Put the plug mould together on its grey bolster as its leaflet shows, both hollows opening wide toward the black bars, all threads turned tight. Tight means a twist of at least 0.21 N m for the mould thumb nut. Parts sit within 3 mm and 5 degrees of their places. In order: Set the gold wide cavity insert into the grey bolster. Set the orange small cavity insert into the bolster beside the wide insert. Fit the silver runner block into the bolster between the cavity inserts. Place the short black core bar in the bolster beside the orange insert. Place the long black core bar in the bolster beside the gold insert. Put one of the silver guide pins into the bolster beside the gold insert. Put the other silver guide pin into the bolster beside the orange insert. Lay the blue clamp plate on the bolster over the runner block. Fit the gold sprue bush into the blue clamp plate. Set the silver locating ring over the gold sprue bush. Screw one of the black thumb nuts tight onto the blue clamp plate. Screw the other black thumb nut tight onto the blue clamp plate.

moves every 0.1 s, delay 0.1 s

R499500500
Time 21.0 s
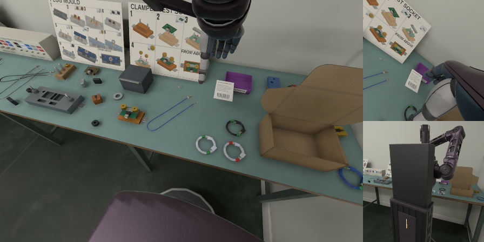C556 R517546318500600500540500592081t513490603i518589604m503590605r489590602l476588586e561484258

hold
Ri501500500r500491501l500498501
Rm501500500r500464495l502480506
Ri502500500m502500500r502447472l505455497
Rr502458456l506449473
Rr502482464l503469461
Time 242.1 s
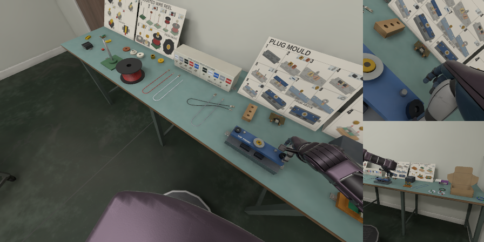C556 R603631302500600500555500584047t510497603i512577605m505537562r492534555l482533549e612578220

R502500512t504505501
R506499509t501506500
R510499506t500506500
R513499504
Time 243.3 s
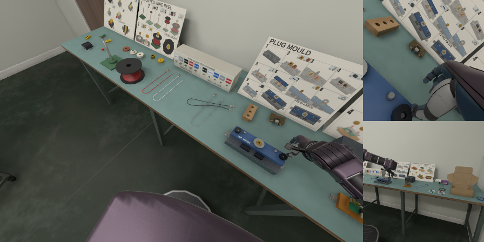C556 R608631301500600500556500583028t509516604i512577605m505537562r492534555l482533549e612576216

R482501501t506481499
R484500508t510487499
R491500512t508495500
R497501512t502503501
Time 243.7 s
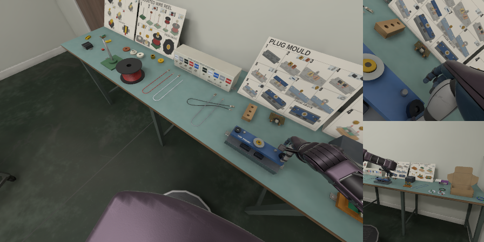C556 R603631303500600500555500583049t513495603i512577605m505537562r492534555l482533549e611579220

R503500511t499507502
R506499510
R510499507t498506501
R514500504t496505500
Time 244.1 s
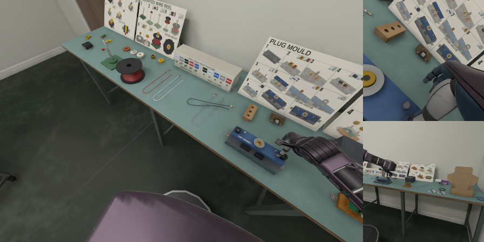C556 R604631307500600500555500583046t516498605i512577605m505537562r492534555l482533549e611580223

R515500498t495505500
R514500490t493505500
R508500485t491501500
R500501483t491497499
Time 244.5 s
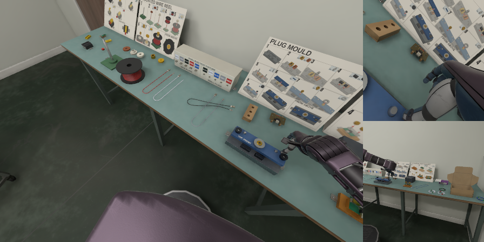C556 R610631306500600500556500583036t516508605i512577605m505537562r492534555l482533549e612577219

R495501485t493494499
Rt496491499
Rt500490499
R498499500t502493499
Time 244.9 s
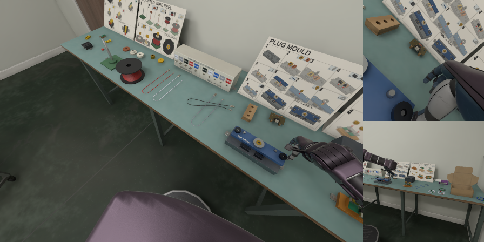C556 R609632302500600500555500583041t507503604i512577605m505537562r492534555l482533549e612576217

Rt504497500
R498499500t504499501
R494499498t505500501e502496499
R489500496
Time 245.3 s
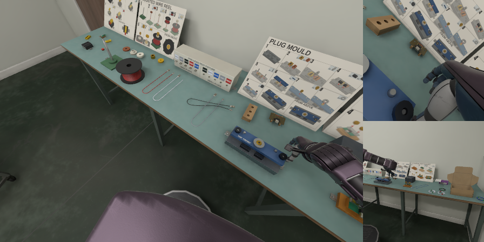C556 R609631302500600500555500583045t509499604i512577605m505537562r492534555l482533549e612576217

R486500497t506501500
R485500501t507501500
R487500506t507502500
R490500510t505503501
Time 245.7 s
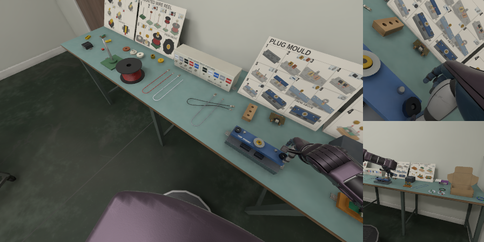C556 R604631301500600500555500583046t513498604i512577605m505537562r492534555l482533549e612577218

R495500512t503504501
R500500513t499502501
R505500511t497501500
R508500509t496500500
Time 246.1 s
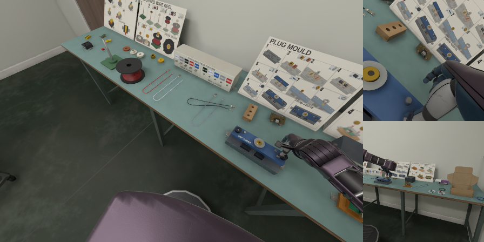C556 R603631306500600500555500583043t516501605i512577605m505537562r492534555l482533549e611579222

R513499505
R516499501t495502500
R515499494t493503500
R512500487
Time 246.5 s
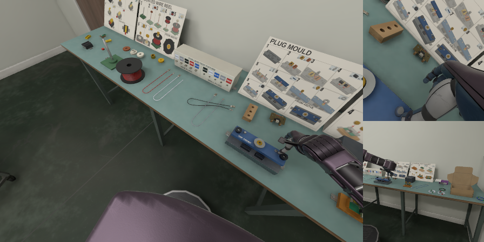C556 R608631307500600500555500583042t520502605i512577605m505537562r492534555l482533549e612578222

R505500483t490498499
R497501483t490494499
R494501488t493490498
Rt497489498
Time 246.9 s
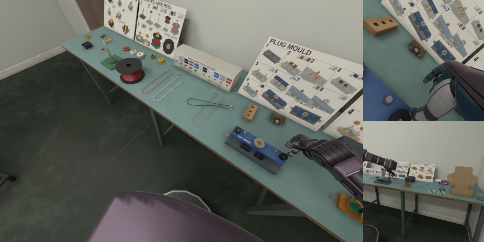C556 R609631302500600500555500583037t508507605i512577605m505537562r492534555l482533549e612576217

Rt501492499
Rt504497501
Rt505502501
R500496499t505514501i500489500
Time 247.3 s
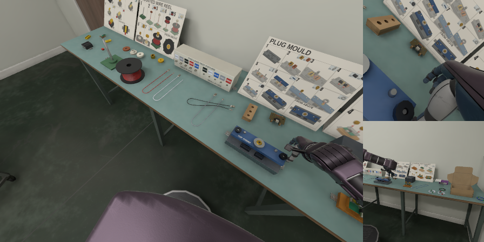C556 R609631302500600500555500583046t508498604i512577605m505537562r492534555l482533549e612575217

R501491498t504513501
R498489496500490500500t503512501i500490500
R490492493500472500500t503508500
R484496491500459500500t502508499i501489498m500500499r500500499
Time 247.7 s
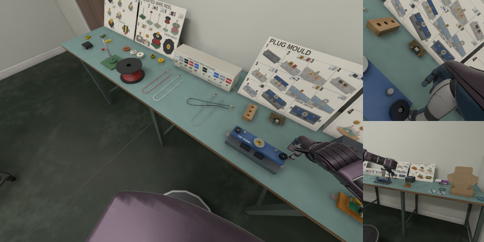C556 R608628300500600500546500589027t512511605i512565606m505537562r492534555l482533549e613571213

R482498490500454500500t502524494i503473492m500500497r500500498l501500498
R484500491500453500500t499500500i500502500m500500501r500500501l500500501
R487500494500454500500t499494501m500500501r500500501l500500501
R492501496500454500500
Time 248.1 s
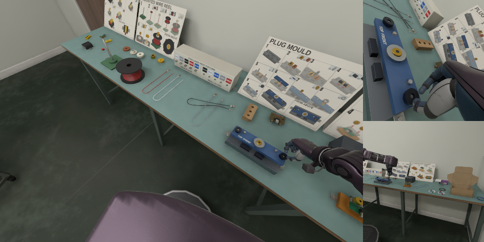C556 R602628297501600499484501599010t513523603i513554604m505537562r492534555l482533549e614566211

R496504499500454500500
R498506500501461501500
R498505501501478501500
R498504500500493500500
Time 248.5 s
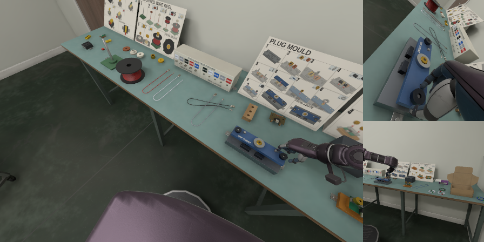C556 R601630296500600500433500574022t512515604i513564605m505537562r492534555l482533550e614570217

hold
hold
hold
Rt501505500i500496500
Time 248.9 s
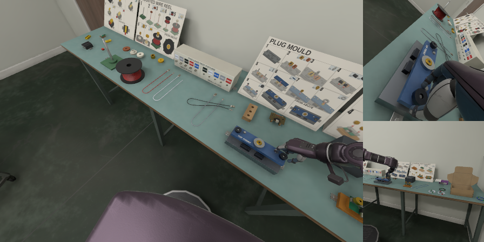C556 R601631296500600500431500573023t512515604i513564605m505537562r492534555l482533550e614570217

Ri500495500
Rt500505500
Rt500504500i500495500
R500499501t500504500i500495500
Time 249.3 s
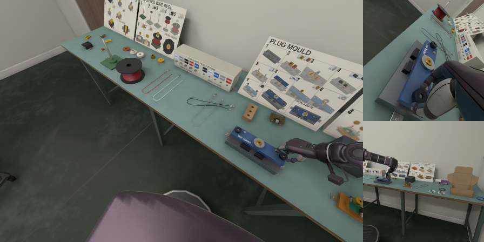C556 R601631296500600500431500573015t513520604i513559605m505537562r492534555l482533550e614570217

Rt500499500i500495500
Rt500503499i500497499
R499500500t500512497i501489497m500500499r500500498l500500499
Rt501521494i503482494m500500497l501500498
Rt502522493i504480493r500500497
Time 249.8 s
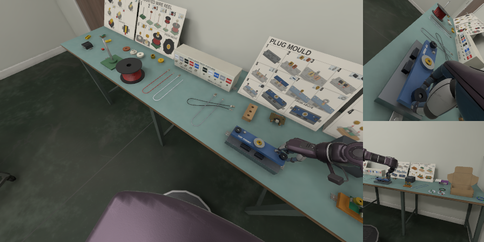C556 R601631296500600500431500573011t513522604i513556605m505537561r492534554l482533549e614570217

Rt502522493i504479492m500500497l501500498
Rt501522493m500500497r500500498l500500498
Rr500500498l500500498
Rt502522493i500479492m500500497r500500498l500500498
